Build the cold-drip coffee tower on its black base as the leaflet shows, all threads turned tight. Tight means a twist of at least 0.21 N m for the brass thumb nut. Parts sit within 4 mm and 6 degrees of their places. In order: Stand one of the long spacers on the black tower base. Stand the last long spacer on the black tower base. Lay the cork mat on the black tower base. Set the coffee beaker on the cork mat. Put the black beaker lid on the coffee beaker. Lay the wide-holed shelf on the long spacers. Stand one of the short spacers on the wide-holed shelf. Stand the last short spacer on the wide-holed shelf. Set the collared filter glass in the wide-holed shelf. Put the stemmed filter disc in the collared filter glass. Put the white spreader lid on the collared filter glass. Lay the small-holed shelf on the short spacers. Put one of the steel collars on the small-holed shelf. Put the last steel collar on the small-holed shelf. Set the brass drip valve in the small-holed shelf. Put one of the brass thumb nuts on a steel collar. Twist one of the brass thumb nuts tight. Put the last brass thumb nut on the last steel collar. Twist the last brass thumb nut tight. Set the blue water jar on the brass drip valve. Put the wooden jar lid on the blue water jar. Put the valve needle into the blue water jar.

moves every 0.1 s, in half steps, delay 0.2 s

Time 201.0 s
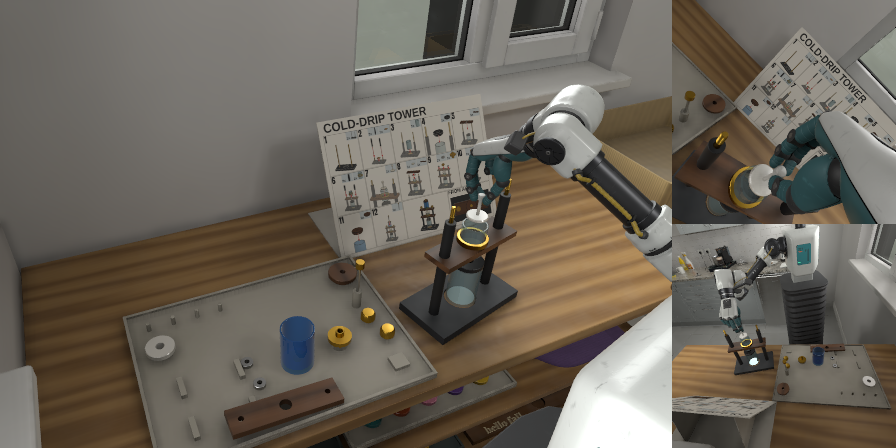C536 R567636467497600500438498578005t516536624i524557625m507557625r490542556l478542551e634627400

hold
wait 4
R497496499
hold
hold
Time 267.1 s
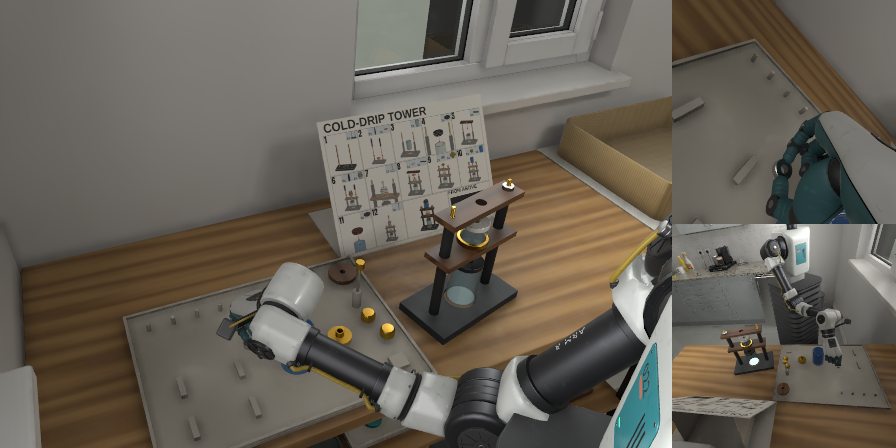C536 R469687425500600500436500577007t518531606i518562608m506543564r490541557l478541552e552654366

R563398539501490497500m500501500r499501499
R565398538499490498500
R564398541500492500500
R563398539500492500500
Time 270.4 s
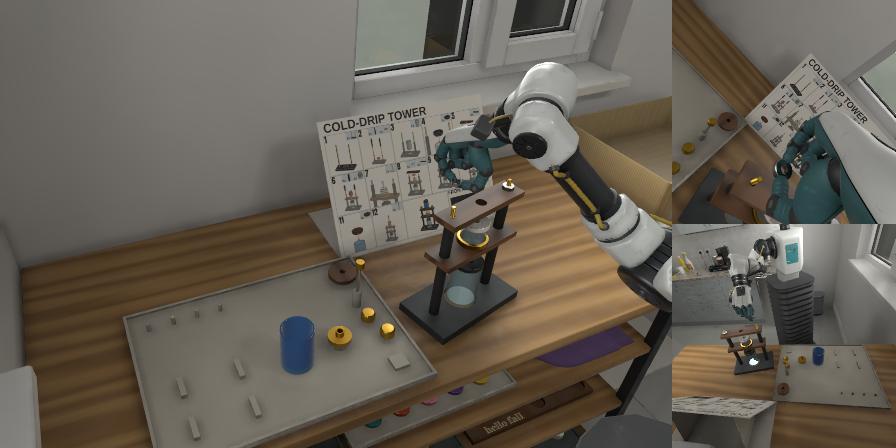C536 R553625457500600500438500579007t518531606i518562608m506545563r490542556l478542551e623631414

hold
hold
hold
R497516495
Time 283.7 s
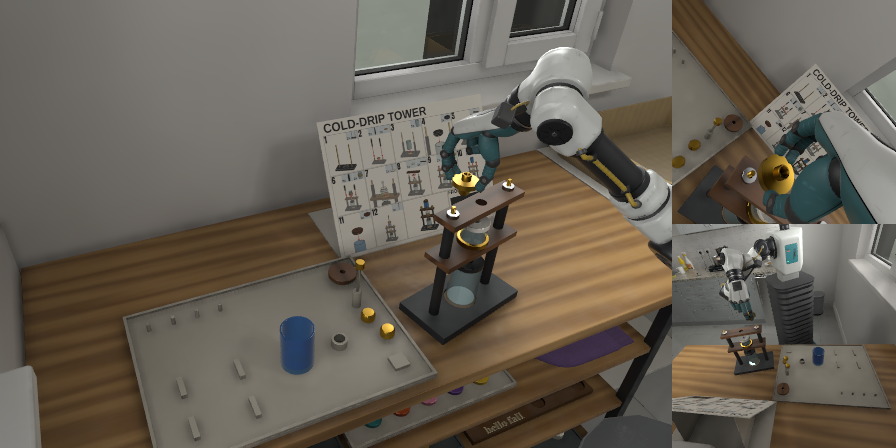C536 R556620457500600500431500572037t515520624i523573625m506572625r489543556l478542551e633622418

B507494485
B514488471
B517486465
B513489472
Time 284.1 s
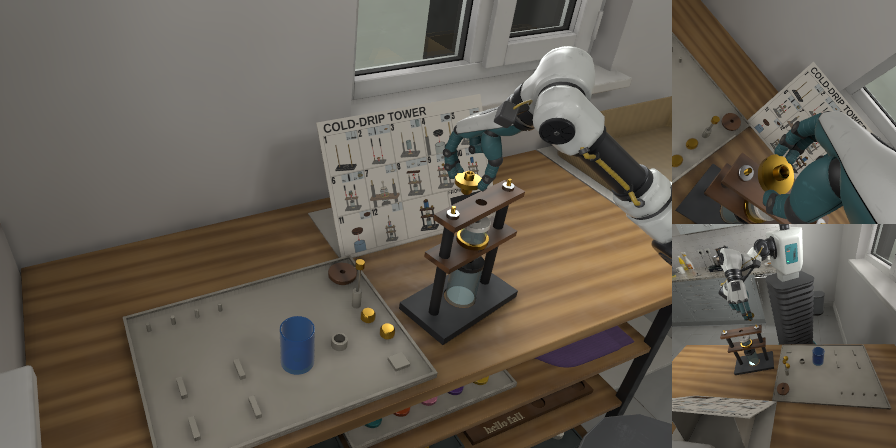C536 R558620458500600500432500573037t515520624i523573625m506572625r489543556l478542551e634621419

B506494487
hold
hold
hold
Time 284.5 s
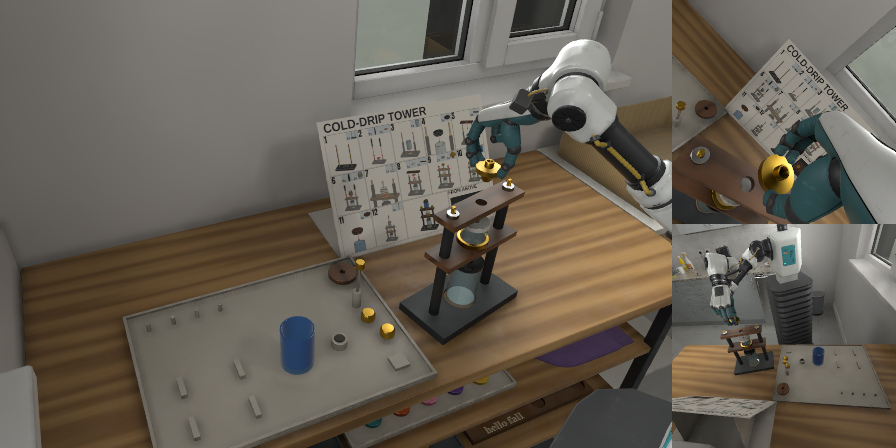C536 R568621470500600499438501578037t515520624i523573625m506572625r489543556l478542551e641621422

hold
hold
hold
hold
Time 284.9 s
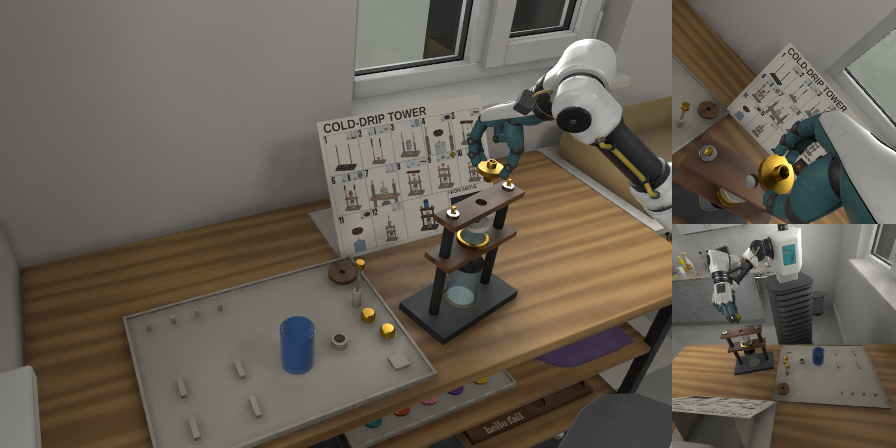C536 R568620467500600500438500578037t515520624i523573625m506572625r489543556l478542551e641621422

hold
R497516493
R494538492
R495548494
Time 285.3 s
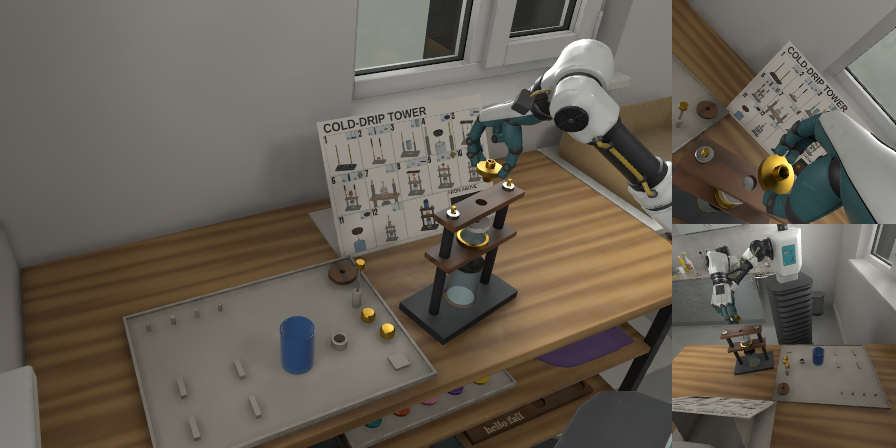C536 R568620468500600500438500578037t515520624i523573625m506572625r489543556l478542551e641621422

R496540497
R499522498
hold
R498496496
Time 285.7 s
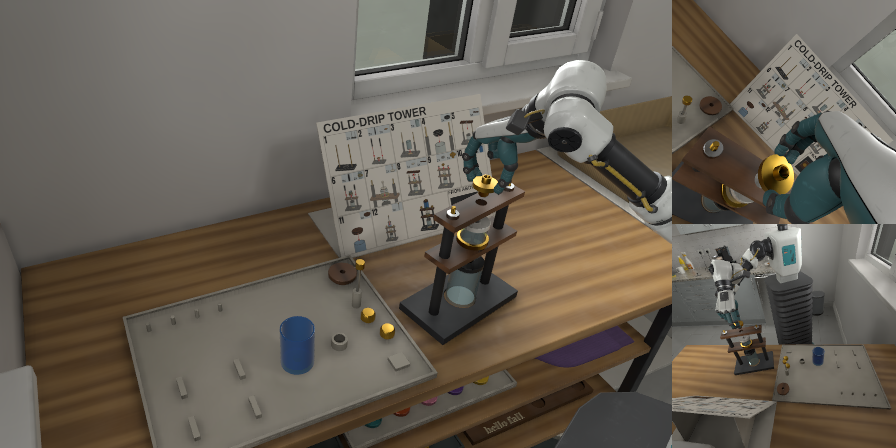C536 R567629467500600500438500578037t515520624i523573625m506572625r489543556l478542551e643625419

hold
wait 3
R496496497
hold
hold
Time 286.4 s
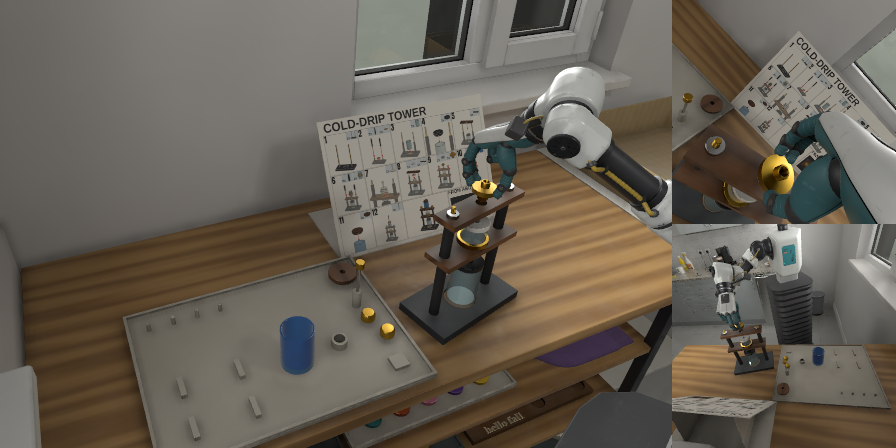C536 R567630467500600500438500578037t515520624i523573625m506572625r489543556l478542551e644625419

R496496497
hold
hold
R499498498
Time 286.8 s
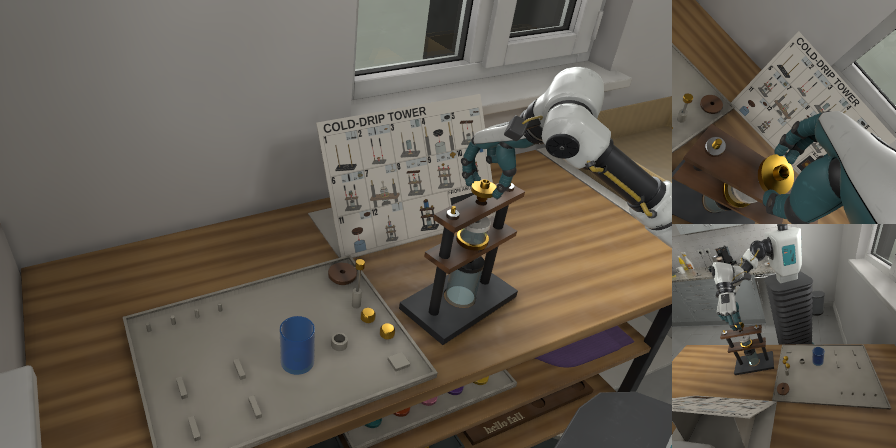C536 R567630467500600500438500578037t515520624i523573625m506572625r489543556l478542551e643626419

R499502498
R499506498
R499508498502500499500
R499508498
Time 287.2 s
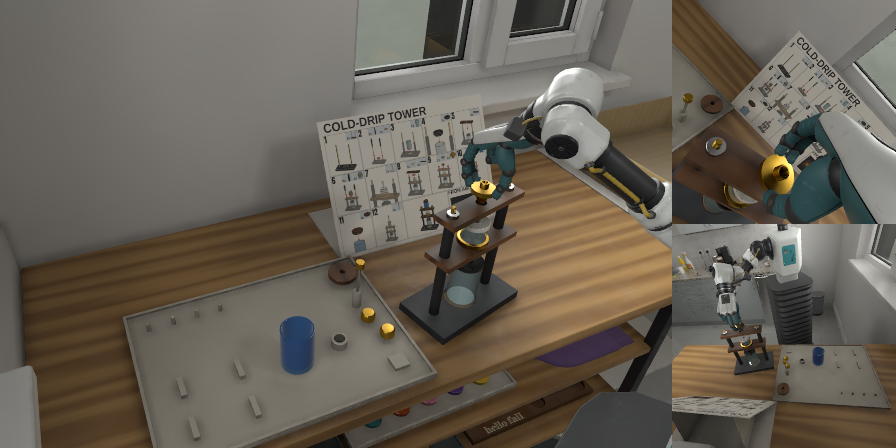C536 R567631467500600500438500578037t515520624i523573625m506572625r489543556l478542551e643626418

R497508499
R496508497
R498508496
R498508496
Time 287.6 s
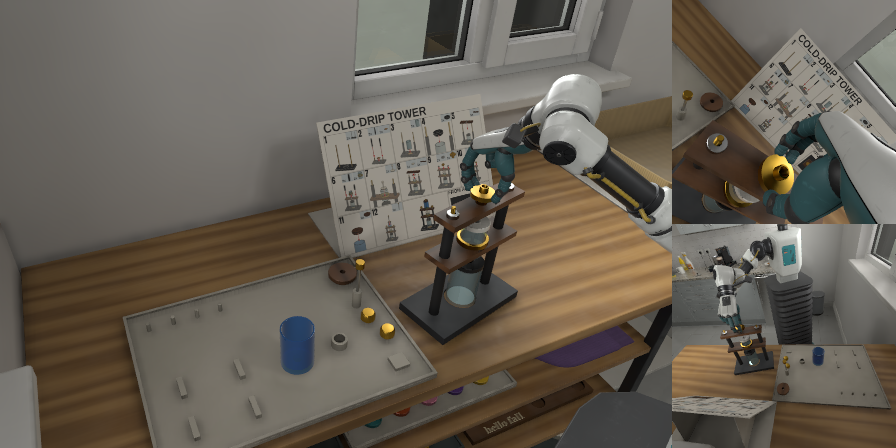C536 R567633467500600500438500578037t515520624i523573625m506572625r489543556l478542551e644627417

R499508498
R499506498
hold
hold
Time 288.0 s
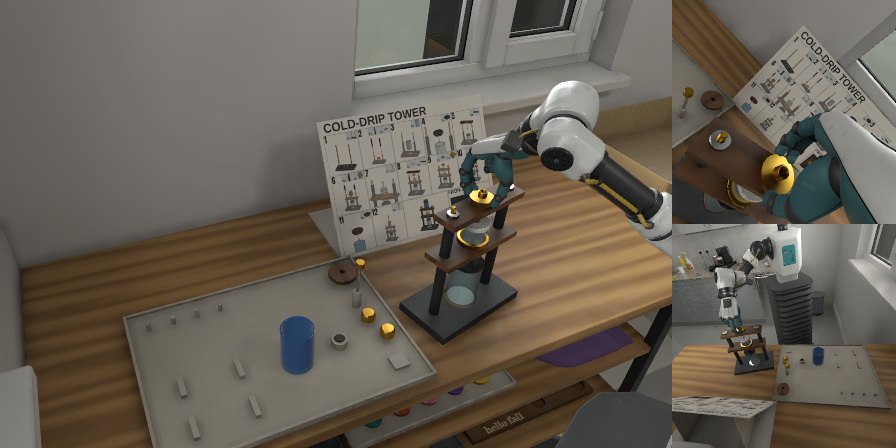C536 R567635467500600500438500578037t515520624i523573625m506572625r489543556l478542551e644628416

hold
Rt500506499i500497499m500497499
R496496497t500499500i500499500m500499500
R496494497t500498500i500502500m500502500
R496490497t500496500i500505500m500505500
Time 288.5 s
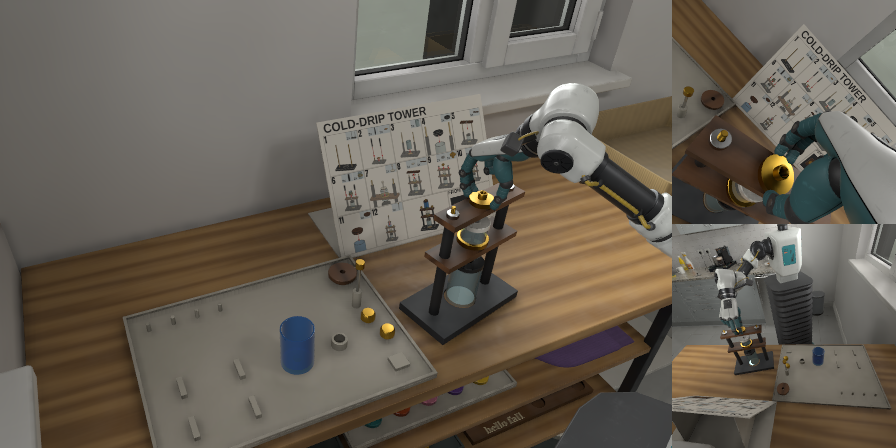C536 R567636467500600501438500578038t515520624i524573625m506572625r489543556l478542551e645628416

R499478498t500492500i500509500m500510500r500499502l500499501
R499464498t500493500r501497503l501497503
R499448498t500496500r500498506l500499504
R498444496r500499504l501499503
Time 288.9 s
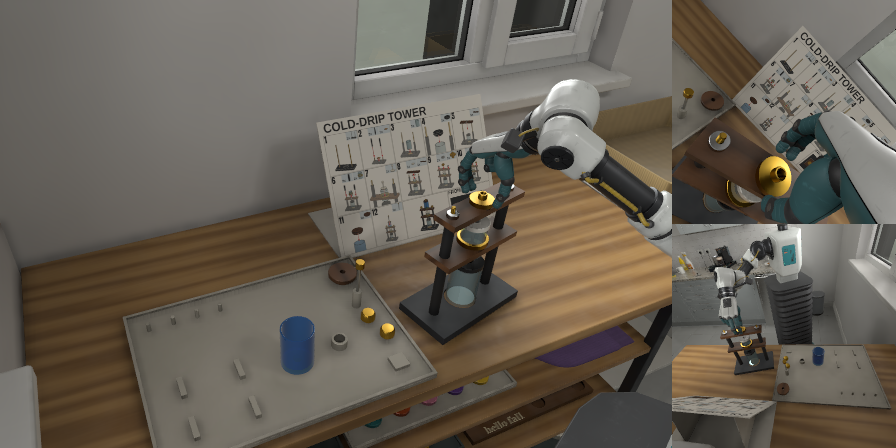C536 R567634467500600500438500578051t515513624i524580625m506580625r490542557l478541551e644628417

R496458497499500498500r500500503l501500505
R496480497r500500502
Rr500500502l500500504
Rr500500502l500500502
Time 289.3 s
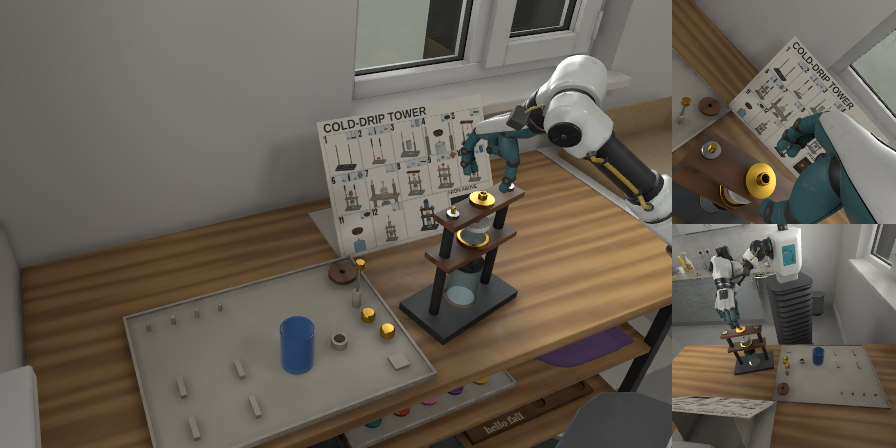C536 R567625467500600500438500578056t515511624i524582625m506582625r490540562l479539557e641625420

Rr500500502
Rr500500502 B500504496
B501514486
B502529472
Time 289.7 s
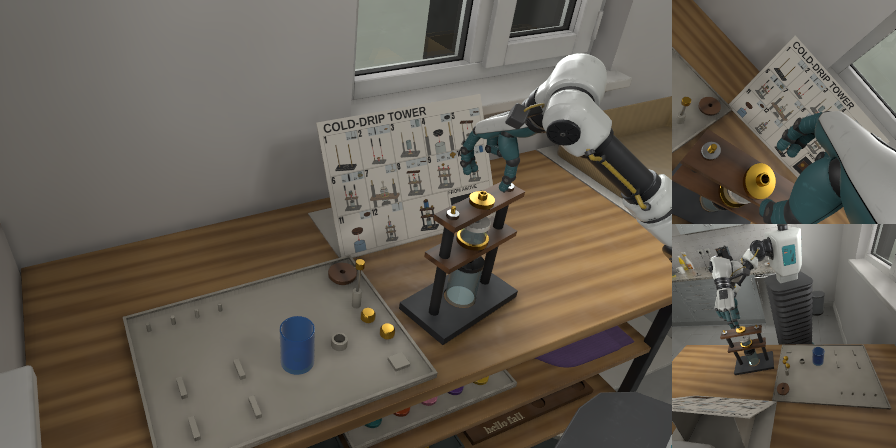C536 R567625467501600500438501578056t515511624i524582625m506582625r490540565l478539559e640625420

B503543459
B504553449
B504557445
R499498503500500500500 B504559444
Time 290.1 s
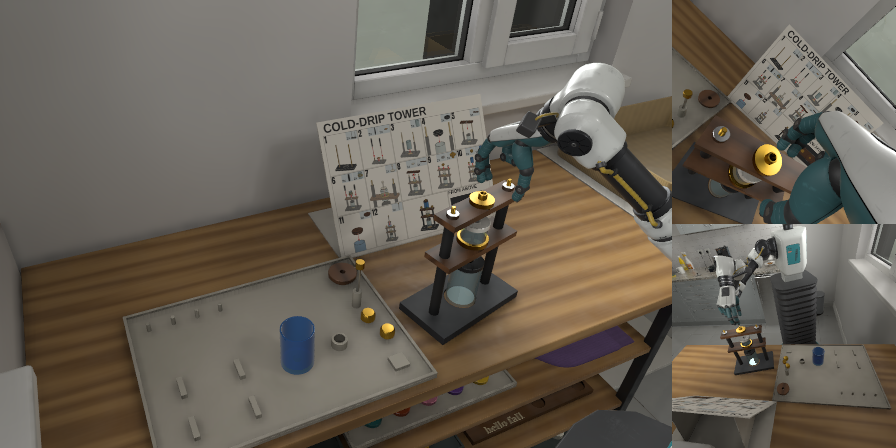C536 R572625459500600500445501584056t515511624i524582625m506582625r490540566l478539559e638626408

B504553449
B504543458
B502530470
B501516485
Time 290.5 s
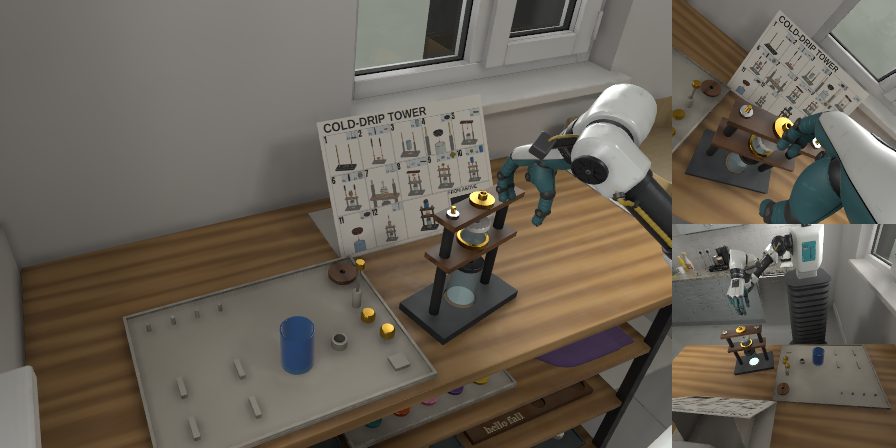C536 R577625443501600500459500591056t515511624i524582625m506582625r490540566l478539559e637625382

hold
hold
hold
hold
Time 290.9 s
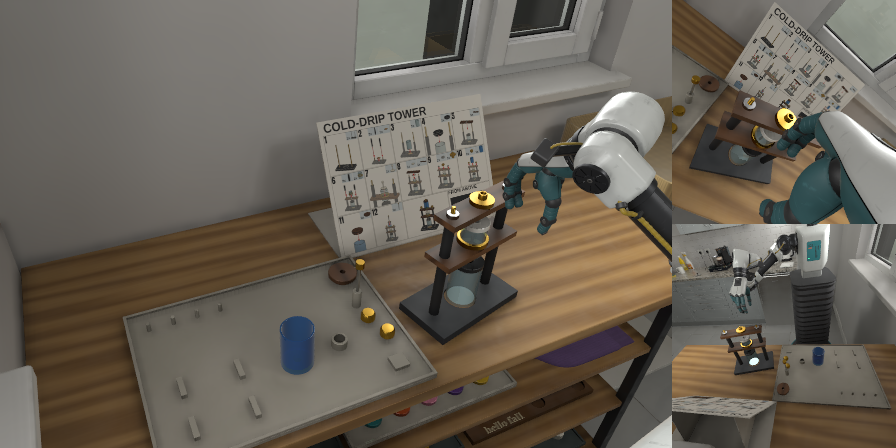C536 R578625440500600500463500593056t515511624i524582625m506582625r490540566l478539559e636624373

hold
hold
hold
hold
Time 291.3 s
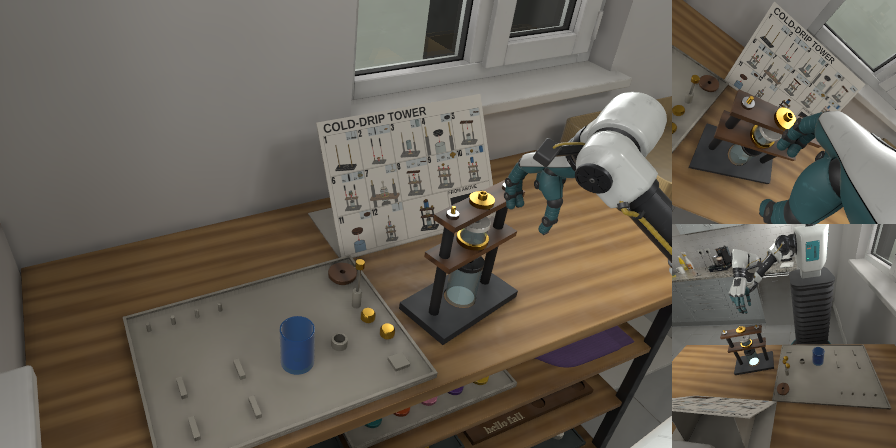C536 R578625440500600500463500593056t515511624i524582625m506582625r490540566l478539559e635625374

R479500501500504500500t500503500i500498500m500498500
R454504502500508500500t500505500i500495500m500495500
R428508501500510500500t500505500i500495500
R419510501500512500500t500505500i500495500m500495500
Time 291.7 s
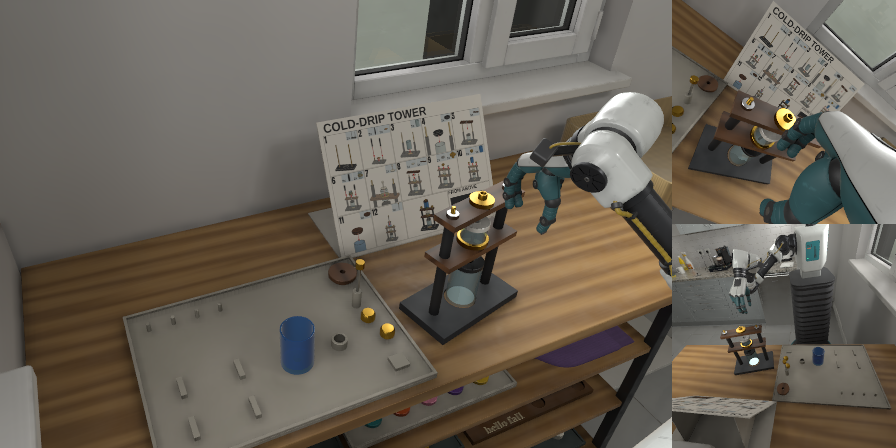C536 R576626440500600500464500593054t515512624i524581625m506581625r490540566l478539559e632627374

R410510501500514500500t500504500i500495500m500495500
R402512503501516497500t500504500
R392516501501518497500t500502500i500499500m500499500
R385522501501518497500t500501500i500499500m500499500
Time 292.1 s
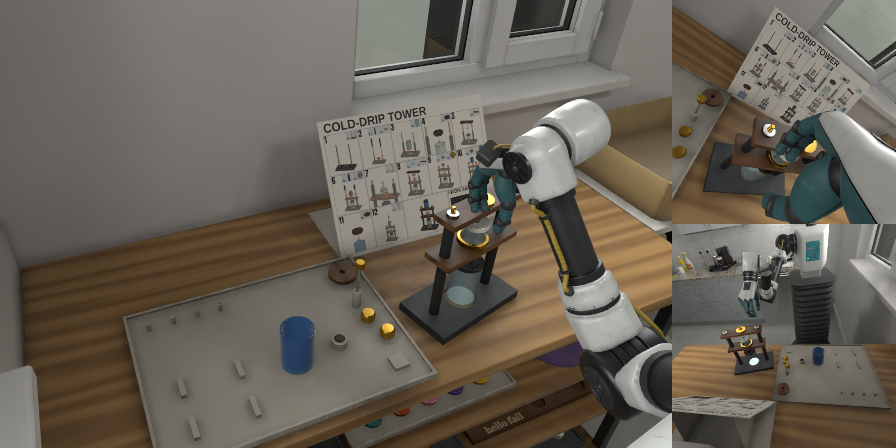C536 R561628441499600500472500596041t515518624i524574625m506575625r490540566l478539559e597640375

R388532502502520499500t500502500i500499500m500498500
R399552502502520499500t500501500m500499500
R418572499500520500500
R442592499500518500500m500501500
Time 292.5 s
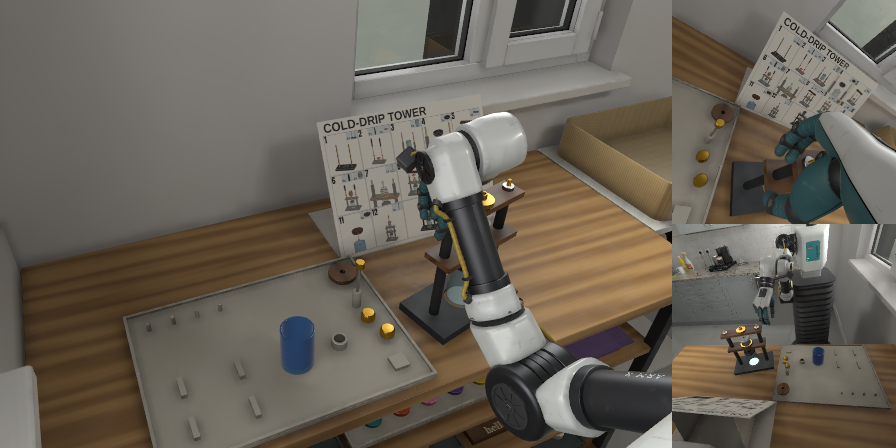C536 R540634442500600500485500599037t515520624i524573625m506573625r490540566l478539559e565641367

R466604498502518499500i500501500
R484612499502518499500
R495612498500514500500
R498612496501508502500
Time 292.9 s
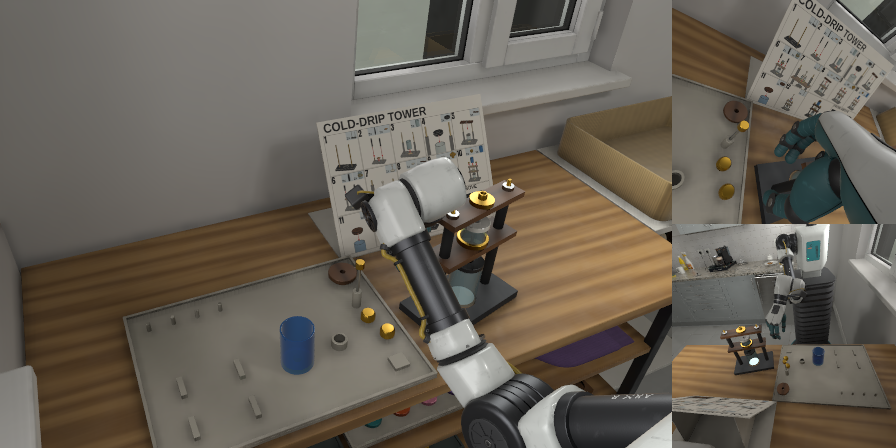C536 R529652442500600500498500600038t515520624i524573625m506573625r490540566l478539559e556644357

R500610496
R500602496
R501588497
R499570498
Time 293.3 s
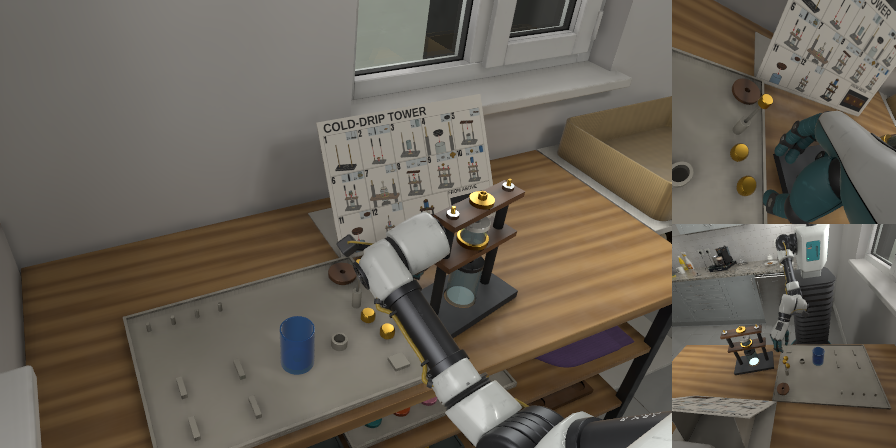C536 R529675442500600499503501600038t515520624i524574625m506573625r490540566l478539559e560650349

R499548498
R499522498
R501504497
hold
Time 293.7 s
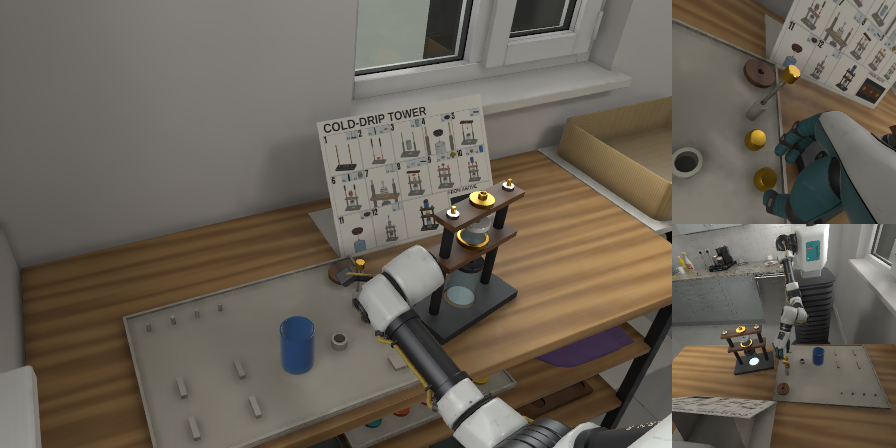C536 R529688442500600499503501600038t515520624i524574625m506573625r490540566l478539559e563652347

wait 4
R501496497
hold
hold
hold
R499498498
R498502496
R498506496
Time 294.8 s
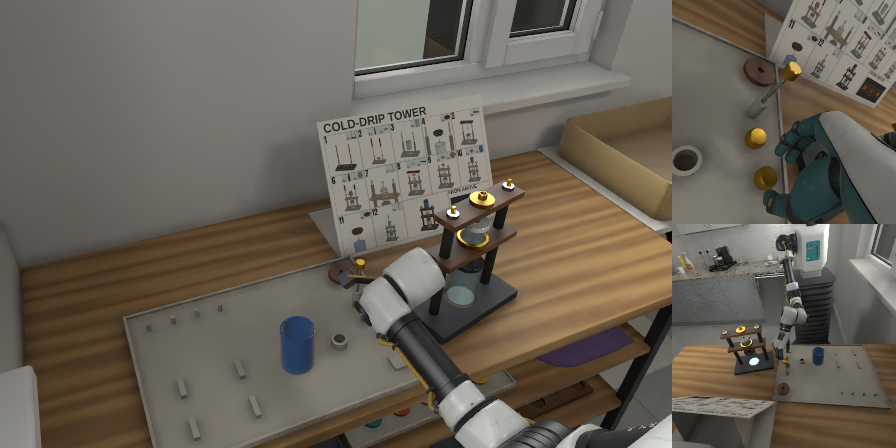C536 R529688442500600500503500600038t515520624i524574625m506573625r490540566l478539559e563653347

R498508496
R499508498
R499508498
R501510497
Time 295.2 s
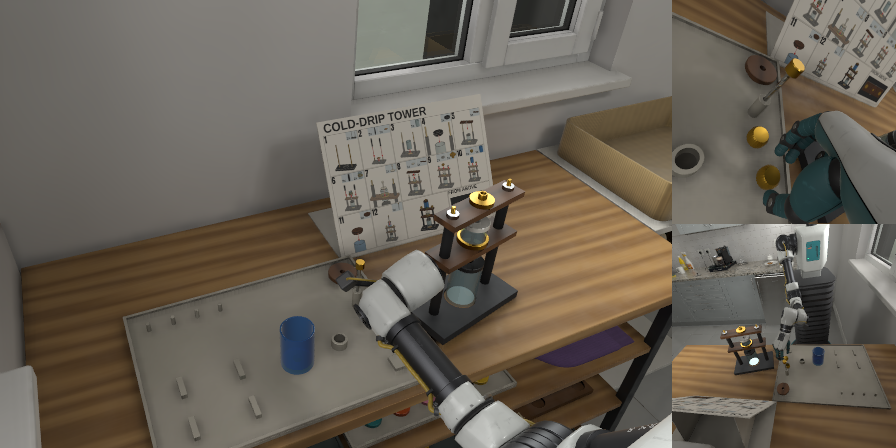C536 R529690442500600500503500600038t515520624i524574625m506573625r490540566l478539559e563653346

R500510496
R501508497
R499508498
R499508498
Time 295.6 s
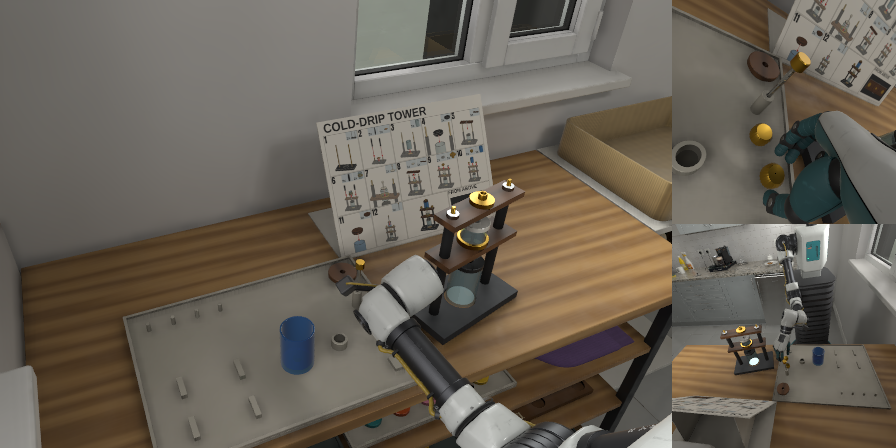C536 R529692442500600500503500600038t515520624i524574625m506573625r490540566l478539559e564653346

R499508498
R499506498
hold
hold
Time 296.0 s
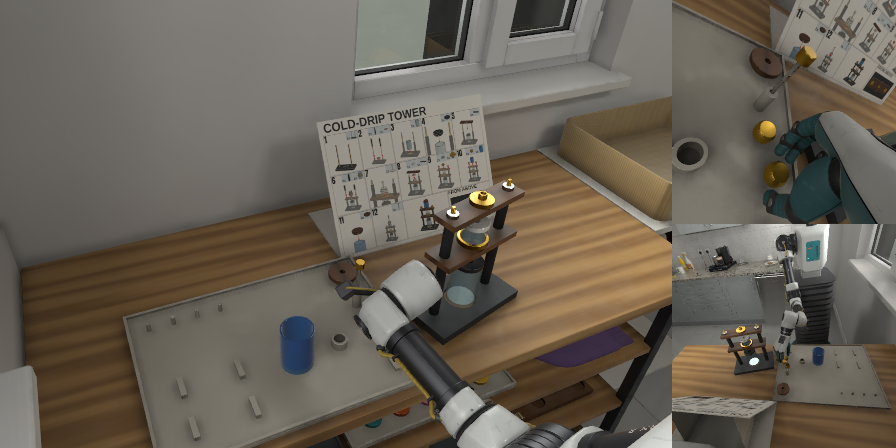C536 R529695442500600500503500600038t515520624i524574625m506573625r490540566l478539559e564653346

Rt500502500i500498500m500498500
Rt500512500i500488500m500488500
hold
Rt500503499i500499499m500499499
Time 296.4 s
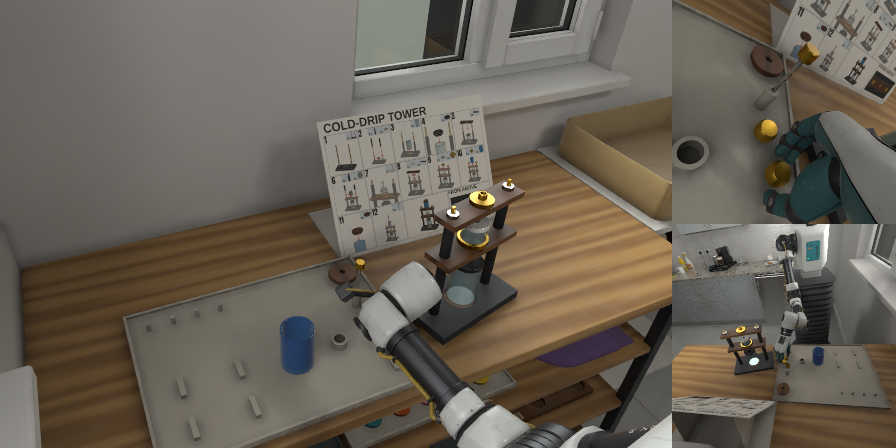C536 R529695442500600500503500600035t515522624i524572625m506572625r490540566l478539559e564653346

Rt501505498i499500499m500500499r500500498l501500499
Rt501510497i499497499m500498498r500500497l501500497
Ri499495499m500496499r500500497
Ri499494498m500495498r500500497l501500497
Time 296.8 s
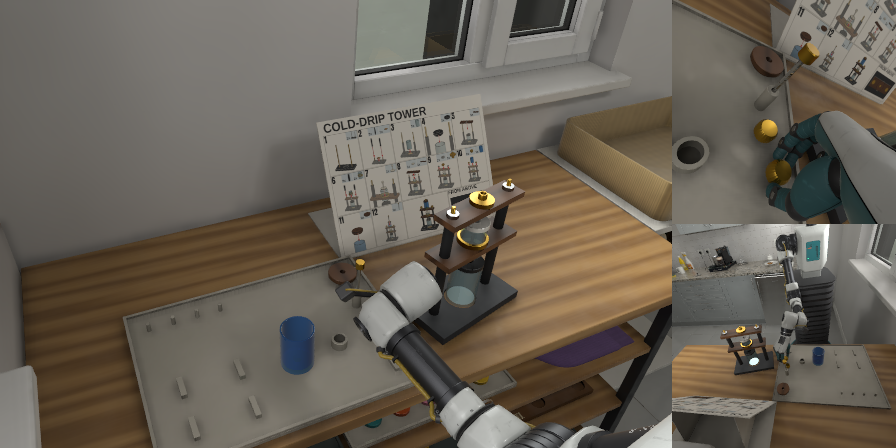C536 R529695442500600500503500600023t515529624i524567625m506566625r490540565l479539559e564653346

Rt500508498i499493498r500500497
Rl500500498
Rt500509498i500495499r500500497l500500498
Rl500500498
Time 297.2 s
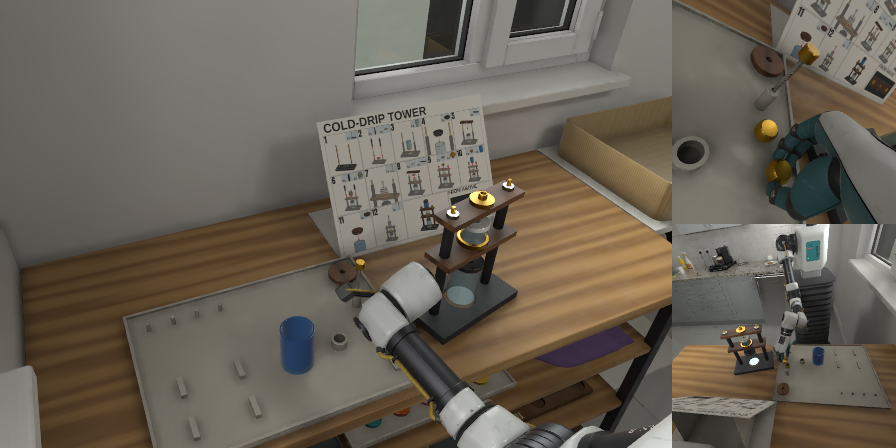C536 R529695442500600500503500600021t515529624i523566625m507565624r490540561l479539556e564653346

R500490496
R498474496r500501498l500501498
R499450498
R499420498
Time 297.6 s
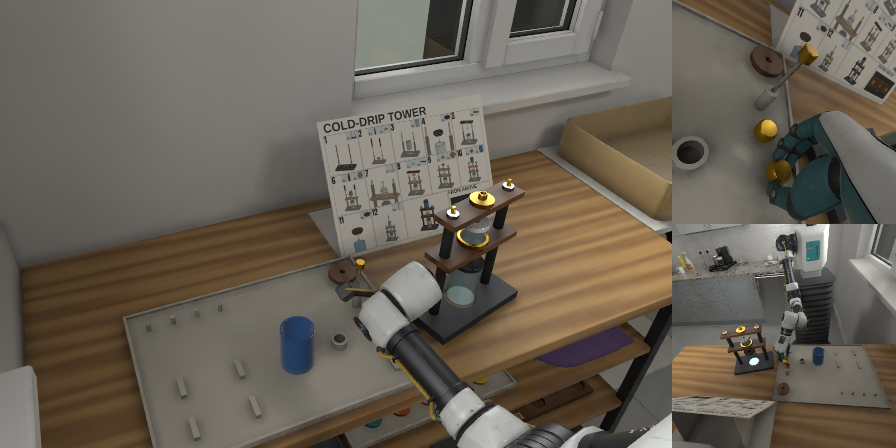C536 R529695442500600500503500600021t515529624i524566625m507565624r490540558l479540553e564653346

R499400498r500501499l500501499
R499388498499500498500
R499382498
R498380496499496498500t501509498r499502499
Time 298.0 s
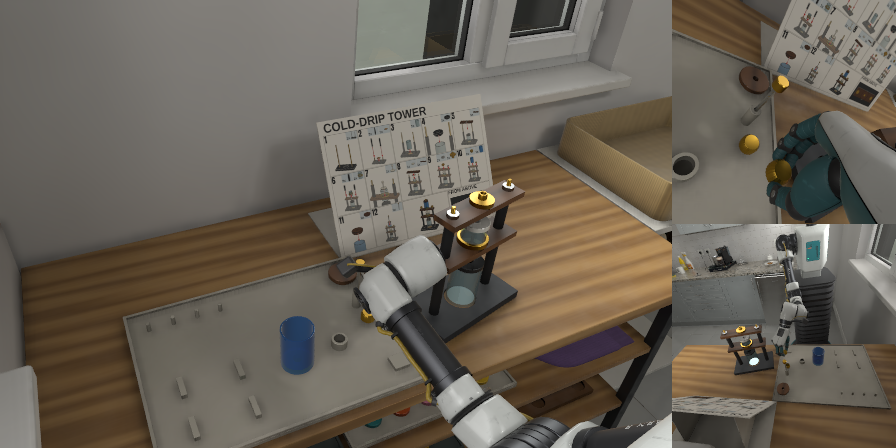C536 R529680442500600500503500600021t515529624i524566625m507565624r490541557l478541551e562652347

R498382496500488500500
R496384497500476500500
R500386500500466500500
R503390501500460500500
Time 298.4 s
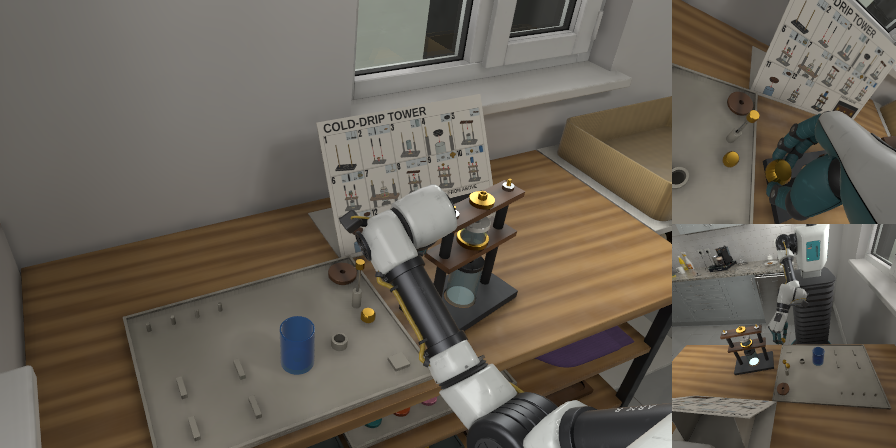C536 R529657442500600500498500600021t515529624i524566625m507565624r490543556l478541551e558647352

R512392507500458500500
R528398518500458500500
R547410529500460500500
R566432542500460500500
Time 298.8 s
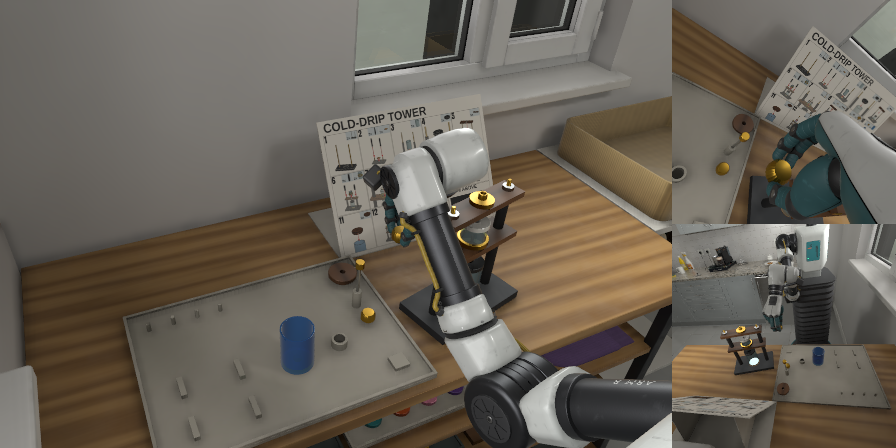C536 R530637443500600500471500596021t515529624i524566625m507565624r490543556l478541551e558641362

R578454552500460500500
R587476556498460501500
R587486558498460501500
R589492557500460500500
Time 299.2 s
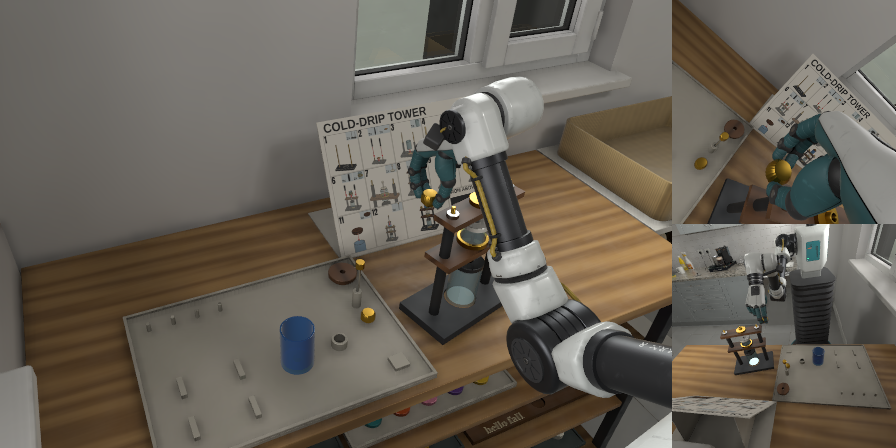C536 R543625452501600500446500584021t515529624i524566625m507565624r490543556l478541551e573633378

R587492558501460502500
R587492558501460502500
R587492558501460502500
R584492555501462502500
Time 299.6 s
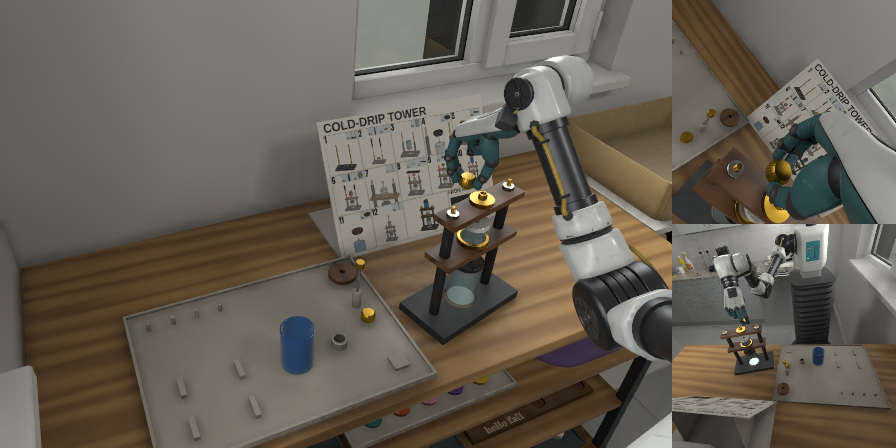C536 R560624464501600499425501567021t515529624i524566625m507565624r490543556l478541551e594624388

R578492552501466502500
R564492542502470499500
R548494530502476499500
R527494514
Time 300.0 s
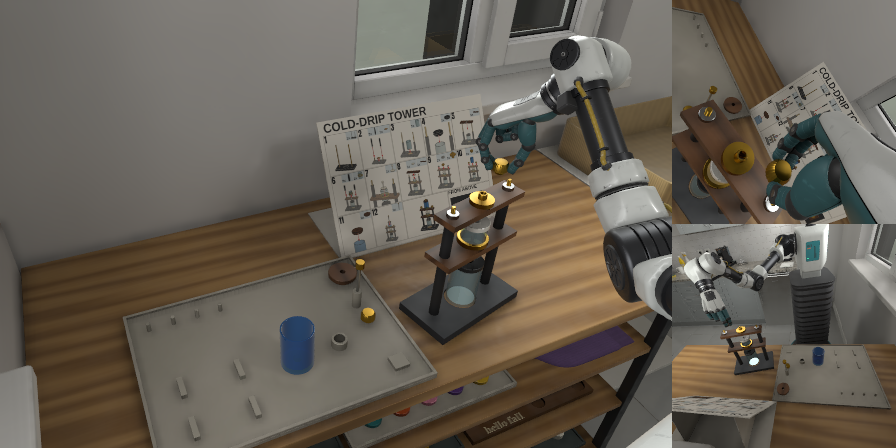C536 R577624476500600499411500546021t515529624i524566625m507565624r490543556l478541551e601610394

hold
hold
R500496496
hold
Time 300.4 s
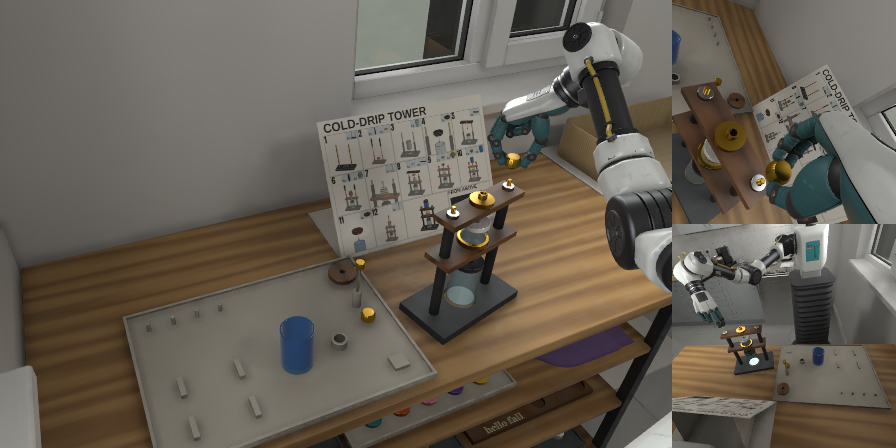C536 R581623479500600500408500539021t515529624i524566625m507565624r490543556l478541551e600600397

hold
R500502496
R504514494
R506522495
R505522496
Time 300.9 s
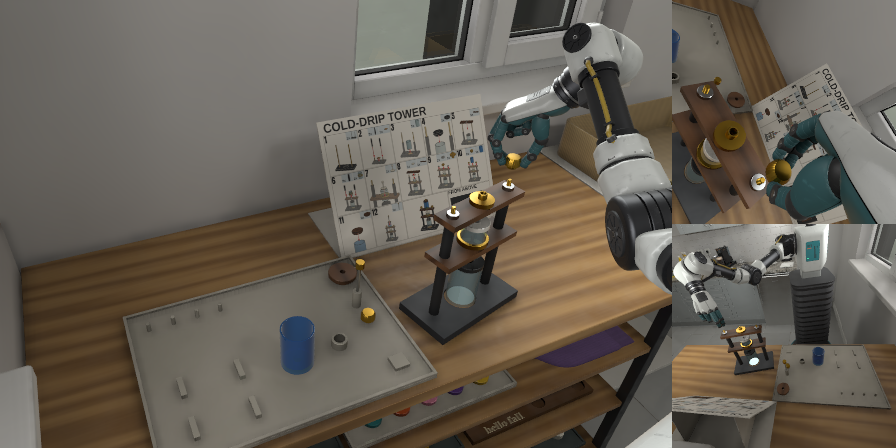C536 R581624479501600500408501539021t515529624i524566625m507565624r490543556l478541551e600600397

R500512496
R497504495
hold
hold
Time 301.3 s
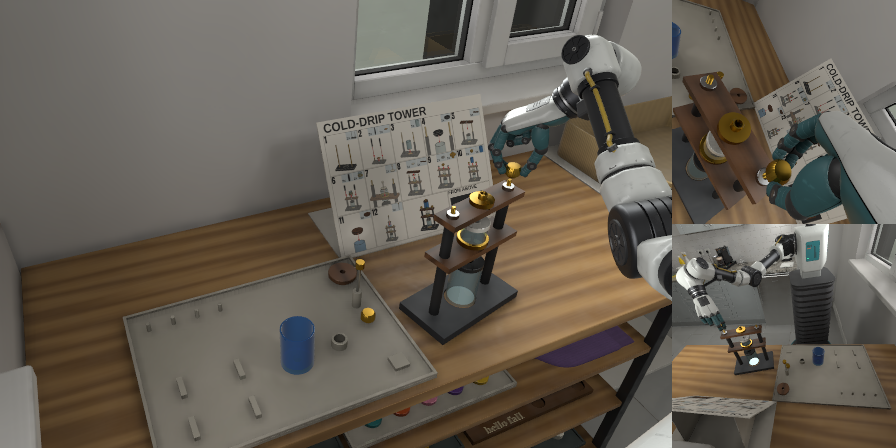C536 R583628479501600500408501539021t515529624i524566625m507565624r490543556l478541551e601603397

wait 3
R499494494
R498494492
hold
hold
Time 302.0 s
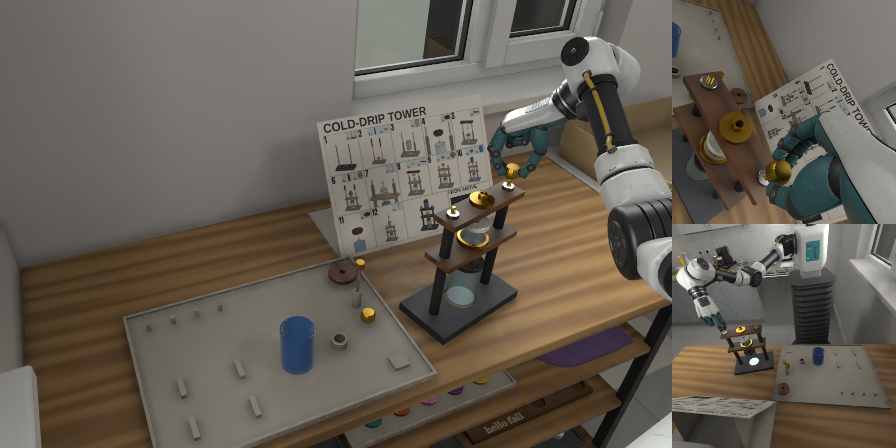C536 R582629479501600500408501539021t515529624i524566625m507565624r490543556l478541551e601603397

hold
R500496496
R498500496501498502500
R498506496
R500508496
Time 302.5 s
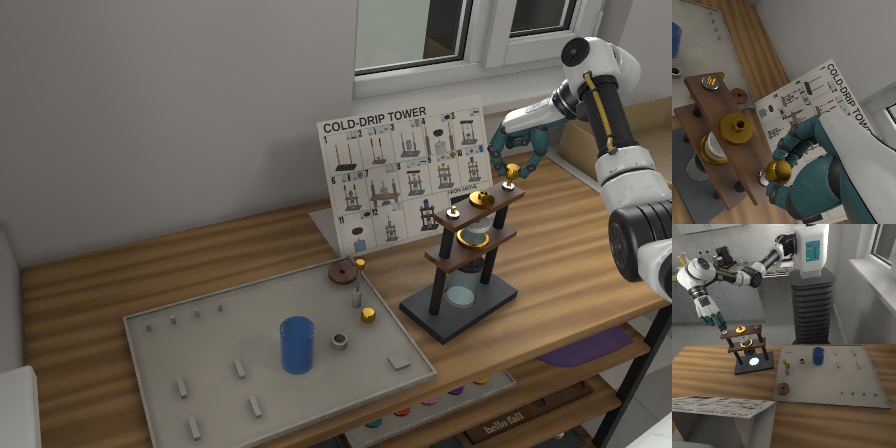C536 R582629479501600500408501539021t515529624i524566625m507565624r490543556l478541551e602604396

R500508496
R500508496
R498508496
hold
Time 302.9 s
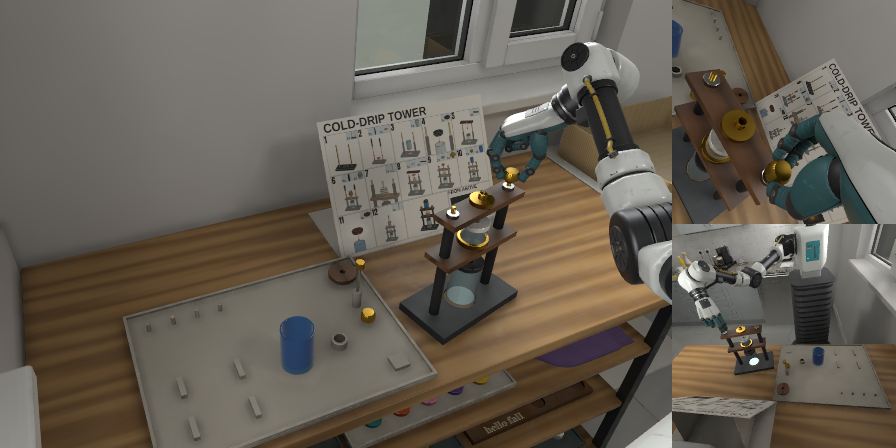C536 R582631479500600500408500538021t515529624i524566625m507565624r490543556l478541551e602604396

hold
R499498494
hold
hold
R500498496500504500500
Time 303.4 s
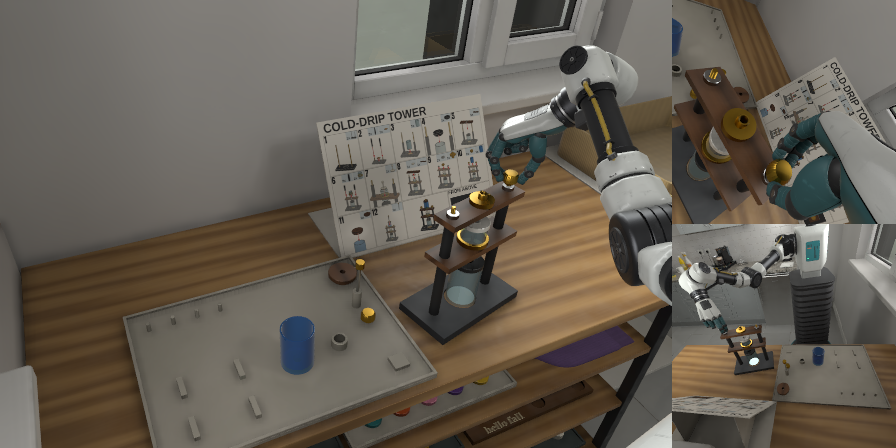C536 R582632479500600500408500538021t515530624i524566625m507565624r490543556l478541551e602605396

R500498496500522500500
R500498496500546500500
R500498496500574500500
R500498496500592500500
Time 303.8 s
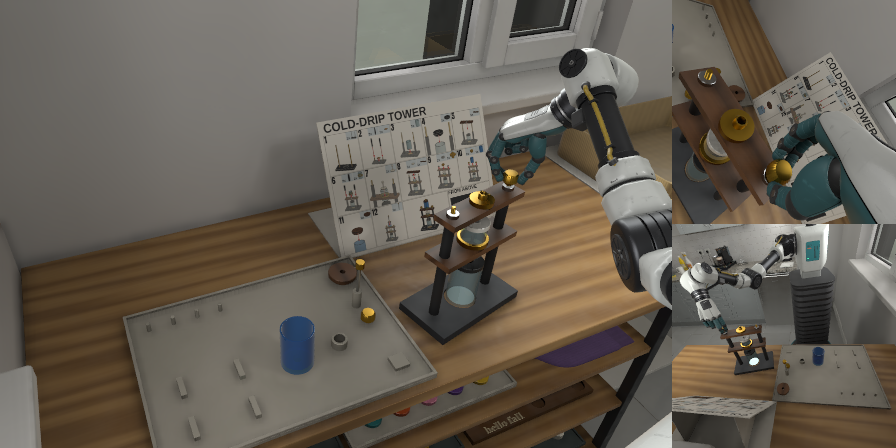C536 R582632479500600500411500546021t515530624i524566625m507565624r490543556l478541551e603607395

R500498496500608500500
R498498496500616500500
R498498496500624500500
R499498498500626500500
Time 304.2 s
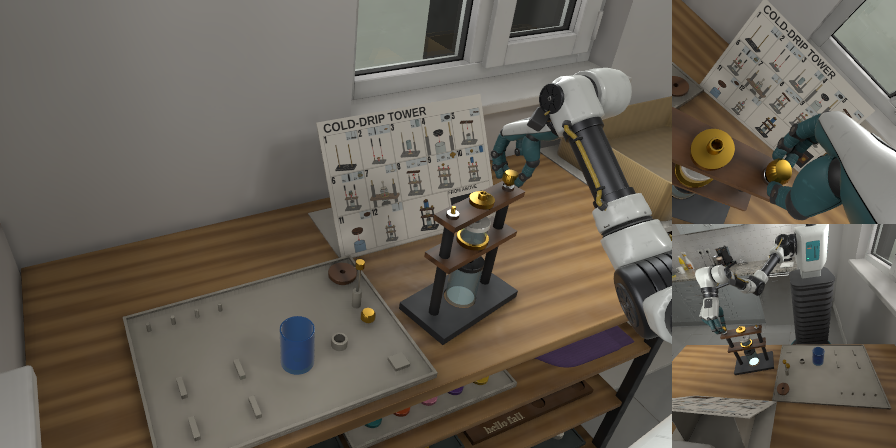C536 R582632479500600500455500589021t515530624i524566625m507566624r490543556l478541551e606620389

R499498498499628498500t503509498m499495499
R501496497499628498500
R501496497501620497500
R501496497501608497500
